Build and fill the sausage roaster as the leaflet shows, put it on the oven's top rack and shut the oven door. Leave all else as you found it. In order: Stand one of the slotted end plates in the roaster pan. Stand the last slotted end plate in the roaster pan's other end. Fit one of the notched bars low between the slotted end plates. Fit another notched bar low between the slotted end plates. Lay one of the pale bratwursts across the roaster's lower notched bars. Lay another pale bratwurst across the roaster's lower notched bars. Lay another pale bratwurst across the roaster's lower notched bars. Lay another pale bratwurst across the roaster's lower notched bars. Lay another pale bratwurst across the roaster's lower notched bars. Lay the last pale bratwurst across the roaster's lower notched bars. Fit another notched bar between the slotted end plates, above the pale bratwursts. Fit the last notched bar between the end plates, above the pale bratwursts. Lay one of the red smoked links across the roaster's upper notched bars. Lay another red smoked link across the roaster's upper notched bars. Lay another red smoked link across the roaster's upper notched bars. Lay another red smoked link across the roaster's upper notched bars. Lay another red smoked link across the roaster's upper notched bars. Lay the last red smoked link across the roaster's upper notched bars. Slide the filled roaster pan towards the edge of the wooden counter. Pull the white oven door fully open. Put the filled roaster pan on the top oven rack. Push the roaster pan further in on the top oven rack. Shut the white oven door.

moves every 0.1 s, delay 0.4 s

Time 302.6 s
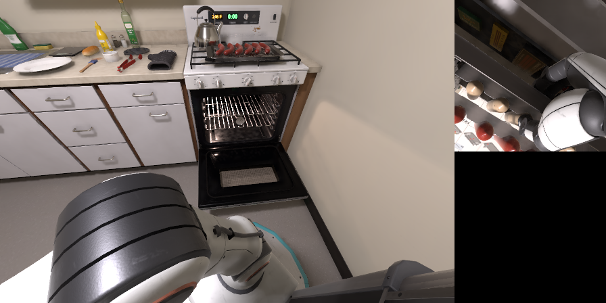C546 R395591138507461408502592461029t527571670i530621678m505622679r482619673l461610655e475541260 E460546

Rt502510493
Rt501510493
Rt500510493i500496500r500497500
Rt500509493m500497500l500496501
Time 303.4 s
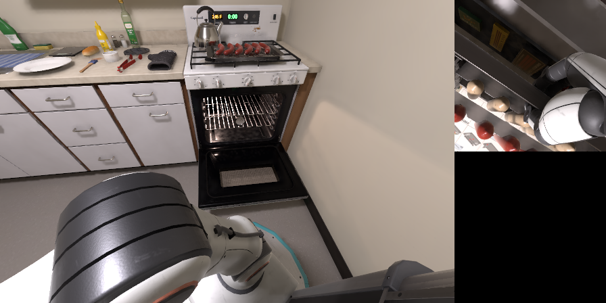C546 R395590138508462408501593462011t530591658i530623677m505624679r482620673l461612655e476541260 E460546

hold
R500497501496500498500
R500496502494500498500
R500495502493501498500
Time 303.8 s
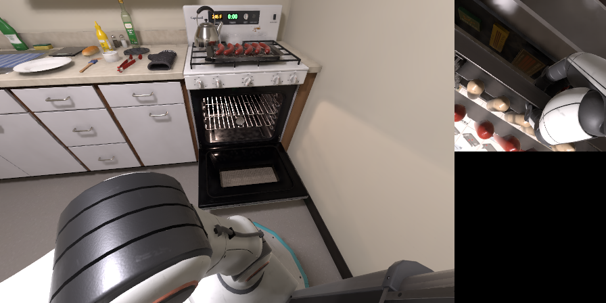C546 R395590138508463407501593463011t530592657i530623677m505624679r481620673l461612655e476541260 E460546

R500493502493501498500
R500492503492500498500
R500492502491500497500
R500491502491500497500l500497500
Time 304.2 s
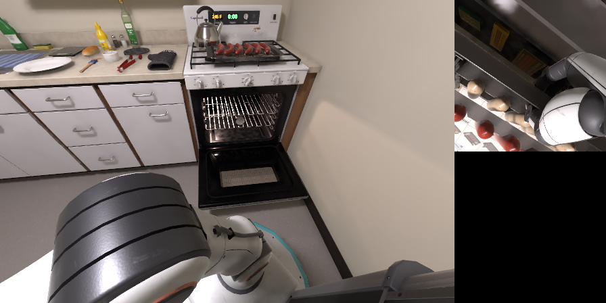C546 R395590139508461408501592461012t530591657i530624677m505624679r481621673l461612655e475541260 E460546

R501490501491500497500
R501490501491501497500t501505497r500495500
R501490501490501496500i500493501m500494501
R501490501489500496500m500493500
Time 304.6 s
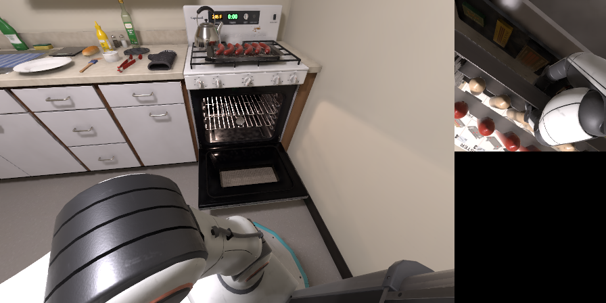C546 R395590140508456411501590456016t530590658i530627677m505628679r481624673l460614654e474541260 E460546

R500486499489500497500
R500486499489500497500
R501488499487499495500
R501491500487499495500
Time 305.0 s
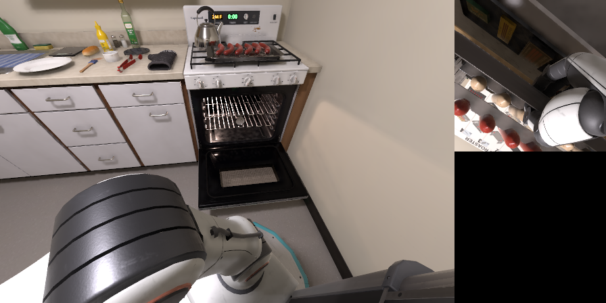C546 R395588141507451413501587451025t530586660i529632677m505633679r481628672l460616654e474541260 E460546

R501490501488500496500
hold
R501492499490500496500
hold
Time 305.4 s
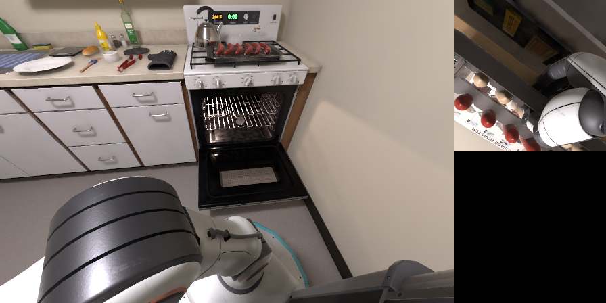C546 R395586141507446416502584446029t531585661i529635676m505635678r481630672l460615654e473542260 E460546

hold
R501492500491500496500
R501492500490500496500
R501490500490499497500
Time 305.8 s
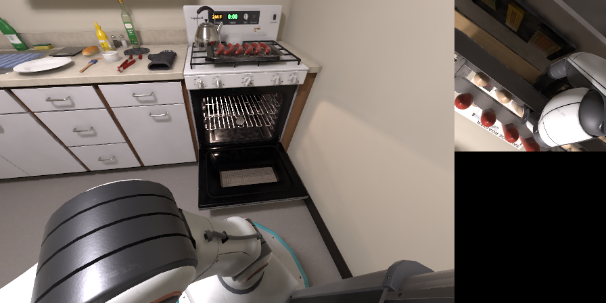C546 R395585141506442419503582442029t531585661i529635676m505635678r481630672l460615654e472542259 E460546

R501486501490499497500
R501482503490500498500
R501481504490500498500
R501482504490500498500
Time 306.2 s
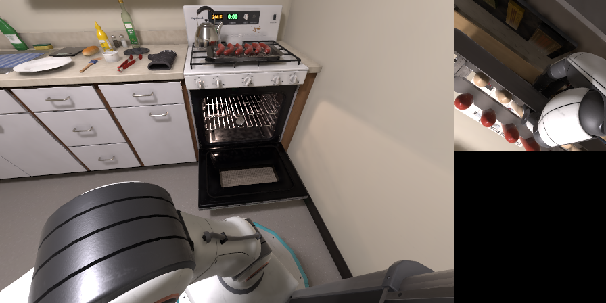C546 R395585142506441420503581441029t531585661i529635676m505635678r481630672l460615654e472543259 E460546

R501483504490500498500
R501485503
R501488501
hold
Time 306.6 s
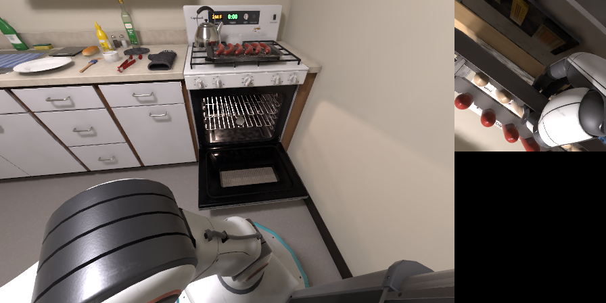C546 R395581143507439421502579439029t531585661i529635676m505635678r481630672l460615654e473542260 E460546

hold
hold
hold
R501490499
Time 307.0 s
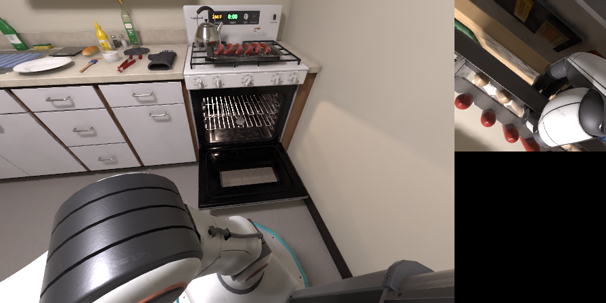C546 R395578145507438422501578437029t531585661i529635676m504635678r481630672l460615654e474541261 E460546

R501489499
R501490499491500497500
hold
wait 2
R495491505
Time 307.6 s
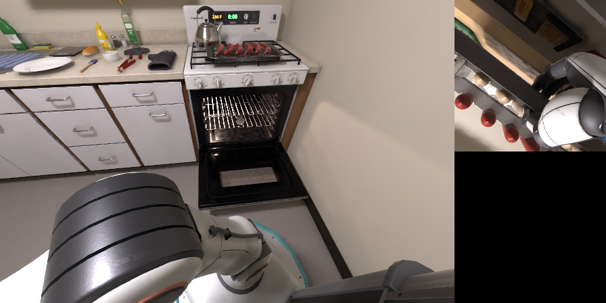C546 R395577145507437422501578437029t531585661i529635676m504635678r481630672l460615654e474541261 E460546

R489490512493501497500
R482489519493503498500
R478489523492504498500
R471489529492505498500
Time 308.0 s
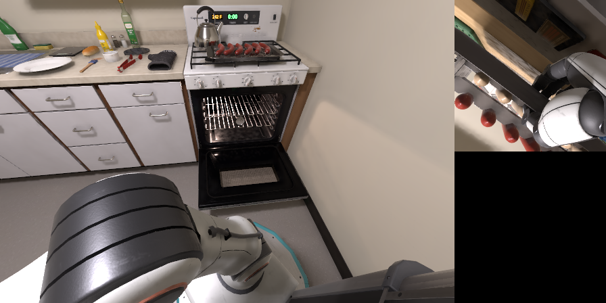C546 R395578145507437423501577437029t531585661i529635676m504635678r481630672l460615654e473542261 E460546

R468489534493506498500
R467490539492506498500
R471492541491506498500
R473494543491506498500
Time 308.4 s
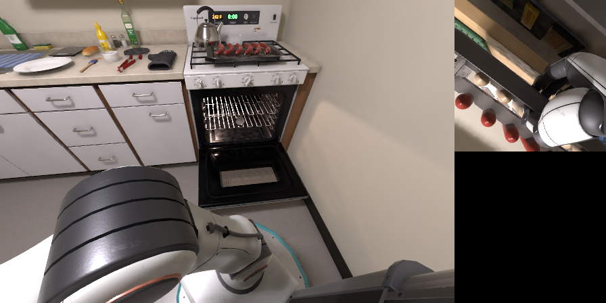C546 R384576156504438422496578438029t531585661i529636676m504635678r481630672l460615654e472542264 E460546

R474495545492506498500
R476495546491506498500
R480496545491506498500
R482498546491506498500
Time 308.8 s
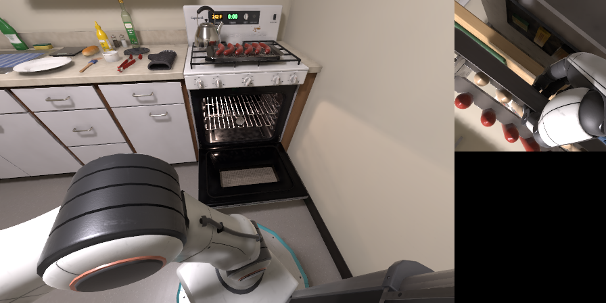C546 R371576172498439421491579439029t531585661i529635676m504635678r481630672l460615654e469542269 E460546

R484499548491506498500
R486500548490506498500
R490501548490506499500
R492502549491506500500
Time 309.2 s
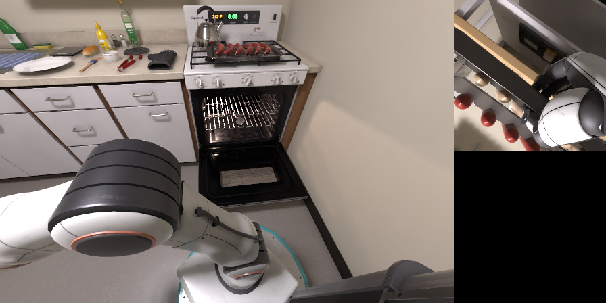C546 R360578196490440421484580441029t531585661i529636676m504635678r481630672l460615654e468542275 E460546

R494503550491506500500
R496503549491506499500
R499504549491506499500
R501505549490506500500
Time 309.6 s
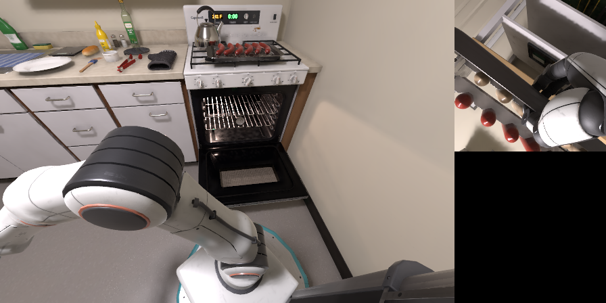C546 R354581216483439422480579443029t531585661i529636676m504635678r481630672l460615654e467542281 E460546

R503506550490506501500
R506506548491506501500
R508506548491507501500
R510507547491507501500
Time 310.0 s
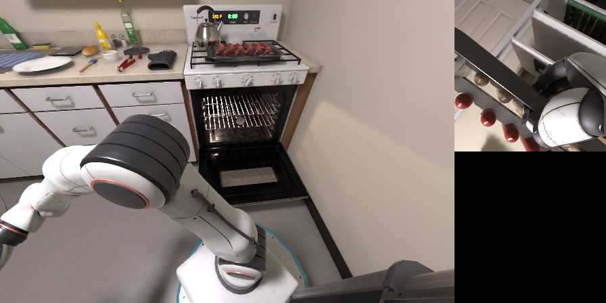C546 R352586240475440424475580445030t531585661i529636676m504635678r481630672l460615654e467543287 E460546

R513508547491506501500
R515509545491506501500
R516510545491507502500
R518510544491507502500
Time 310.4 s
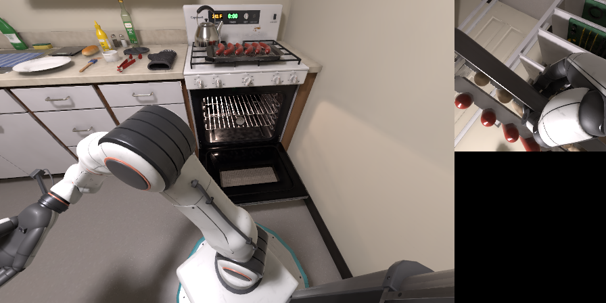C546 R354592263468440427469580448030t531585661i529636676m504635678r481630672l460615654e468543294 E460546

R520510544491507502500
R523510542491507502500
R524511541491508503500
R525512539491508503500
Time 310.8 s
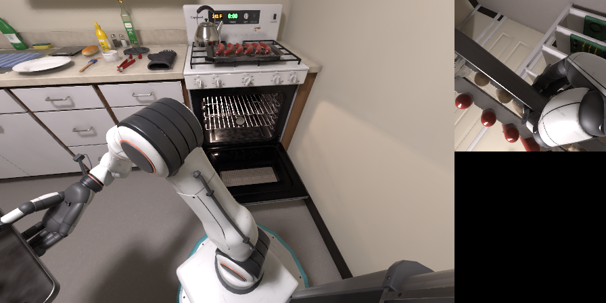C547 R362601287459441431464580453030t531585661i529636676m504635678r481630672l460615654e470544301 E460546

R527513538491508503500
R529513537491508503500
R531514537491508504500
R532514535492508504500
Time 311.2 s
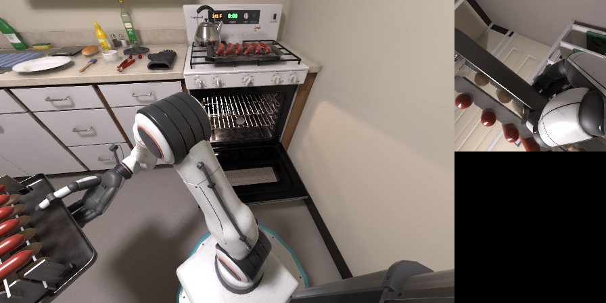C547 R370607305452441435459581457030t531585661i529636676m504635678r481630672l460615654e474546309 E460546

R533514532492509504500
R534514531492509504500
R535515530492509504500
R537515528492510505500
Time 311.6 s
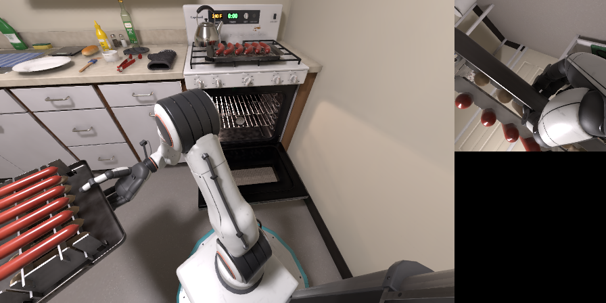C547 R385617325443441443453581464030t531585661i529636676m504635678r481630672l460615654e478548317 E460546

R538516527492510505500
R539516526492510505500
R539516523493511506500
R540516522493512506500
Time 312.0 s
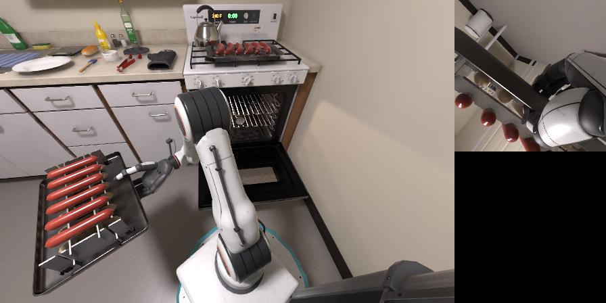C547 R398625339435442451450581471030t531585661i529636676m504635678r481630672l460615654e485550325 E460546

R541516521493512506500
R542516520494513506500
R541516518494513506500
R541515517494513507500
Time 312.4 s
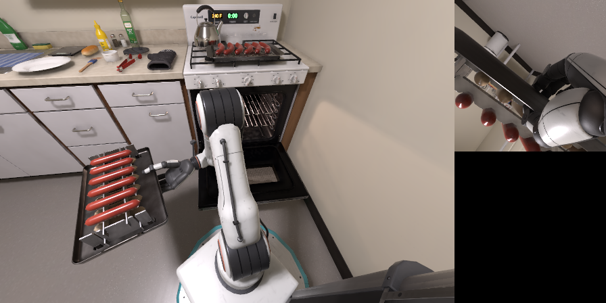C547 R416635352428442462445581480030t531585661i529636676m504635678r481630672l460615654e494554333 E460546

R543515516495514507500
R542514515495515507500
R541513514496516508500
R539512513496517508500
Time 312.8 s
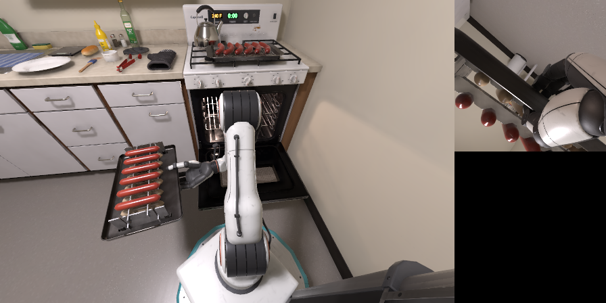C547 R435645364421443477443582491030t531584661i529636676m504636678r481630672l460615654e507559339 E460546

R537511512496516508500
R532507510497514508500
R525504508497512508500
R517501505497509508500
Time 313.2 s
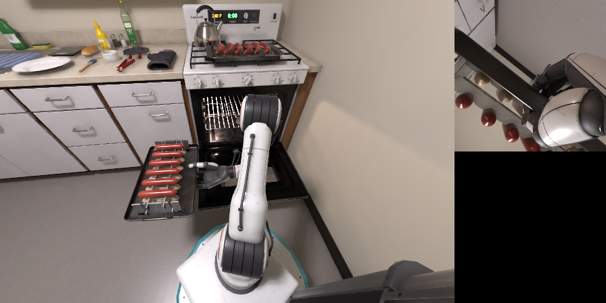C547 R454653373418443496443582506030t531585661i529636676m504635678r481630672l460615654e522564342 E460546

R511499503498507509500
R503496499
R498495497
hold
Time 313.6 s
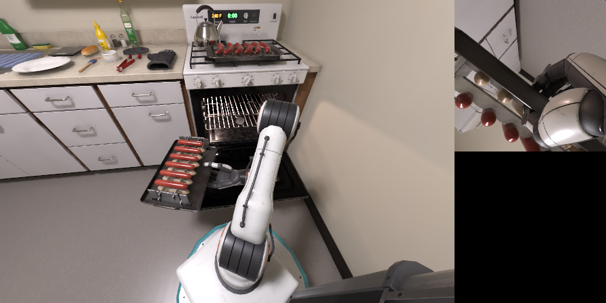C547 R469659380419444514446582518030t531584662i529636676m504636678r481630672l460615654e531567341 E460546

R496493498499499508500
hold
hold
R498493499502500512500
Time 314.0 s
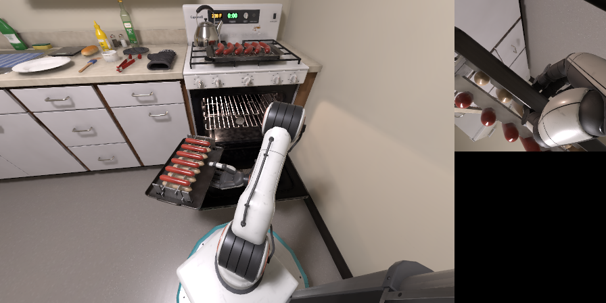C547 R472660381420443518447582520030t531584661i529636676m504636678r481630672l460615654e533568341 E460546

R498493499504500514500
R501494500503501514500
R506495502501504511500
R512496505500507510500
